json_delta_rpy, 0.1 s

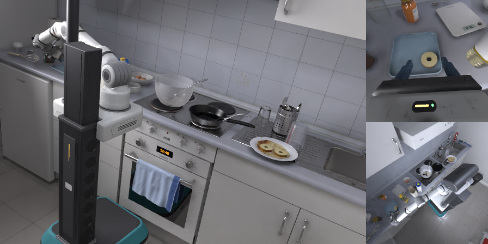R 325 713 83, 76 -4 -65, -5 -100 1, 77. Base. Camera -1065 -1057 771, 78 46 -42, 56 -81 16

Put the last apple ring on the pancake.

{"arm": {"position": {"x": -1.4, "y": 0.2, "z": -9.7}, "rotation": {"roll": 0.2, "pitch": 0.0, "yaw": 0.2}}}
